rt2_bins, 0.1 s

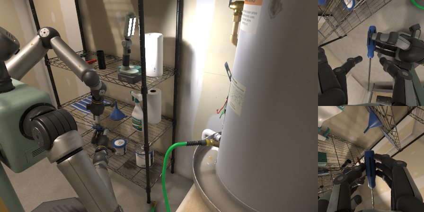R 439 8 655, 70 71 8, -42 50 -76, 20, tips 0 -21 145, 23 15 146, 0 17 146, -23 17 146. L 412 13 729, 2 32 -95, -55 -79 -27, 41, tips 0 30 145, 23 -103 129, 0 -29 146, -23 -102 129. Camera -194 -815 1355, 73 49 -48, 55 -83 0

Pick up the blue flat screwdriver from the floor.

0 128 128 128 128 128 128 244 128 128 128 128 128 128 128 128 128 128 128 128 128 130 122 128 128 128 189 128 128 128 128 128 128 128 129 127 128 128 128
